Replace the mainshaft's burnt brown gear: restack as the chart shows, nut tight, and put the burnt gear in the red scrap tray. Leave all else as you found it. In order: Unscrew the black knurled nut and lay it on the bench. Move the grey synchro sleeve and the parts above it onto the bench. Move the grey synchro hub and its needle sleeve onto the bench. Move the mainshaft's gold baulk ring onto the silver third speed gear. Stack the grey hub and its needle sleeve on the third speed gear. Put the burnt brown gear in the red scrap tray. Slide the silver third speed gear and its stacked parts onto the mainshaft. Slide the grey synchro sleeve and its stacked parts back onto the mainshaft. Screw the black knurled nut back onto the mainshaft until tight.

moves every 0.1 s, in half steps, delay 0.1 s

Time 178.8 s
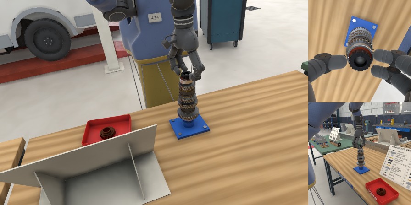C536 R518595418500600500445500584041t500467659i515531660m485531660e419463431

R502498501500404500500
R501498504498404501500e504484514
R501498504498404501500
R501496504500404500500e507484513
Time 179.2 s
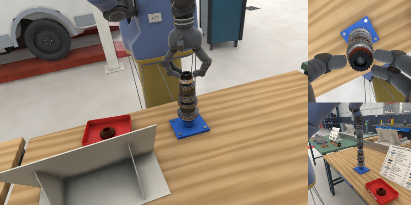C536 R518595418500600500404500526041t500467659i515531660m485531660e421460434

R501496504500402500500
R501498504500402500500
R501498504500402500500e509486512
R502498501500404500500
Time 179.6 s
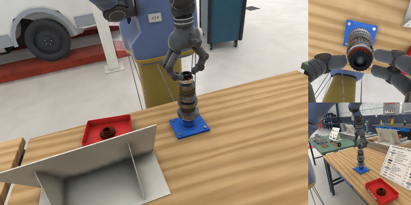C536 R518595418500600500411500455041t500467659i515531660m485531660e423456436

R501496502498404501500
R501496504498404501500e512484513
R501498504501410502500
R503498503501442502500
